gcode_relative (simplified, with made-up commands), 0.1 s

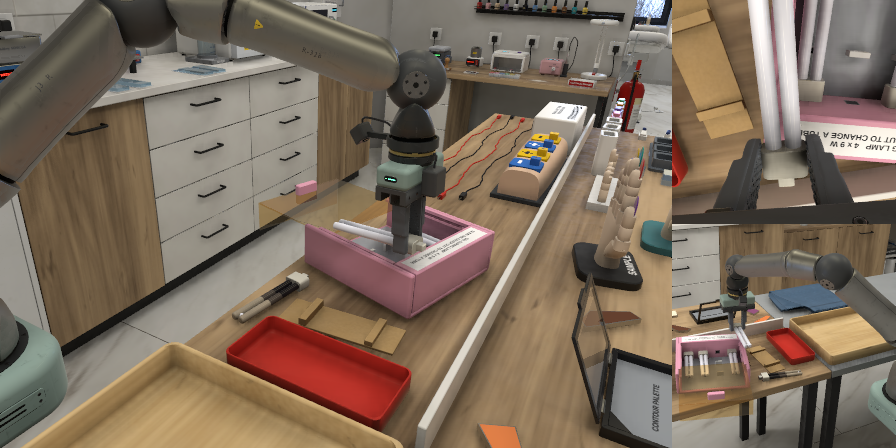R 451 -442 943, -1 -5 -100, 99 -10 -1, 32. Camera -198 -680 1283, 79 44 -42, 50 -87 3

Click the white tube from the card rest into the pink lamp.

G91 G1 X20.4 Y-2.0 Z2.2 A-1.0 B0.2 C-2.9 S0.0
